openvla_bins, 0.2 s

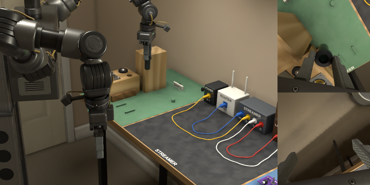R -115 142 1322, 0 90 44, -13 -44 89, 110. L 39 -165 2078, 0 90 44, -28 43 -86, 34. Camera 1782, 0 -90 -44

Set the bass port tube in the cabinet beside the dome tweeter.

128 128 128 128 128 128 255 97 116 144 128 121 124 70
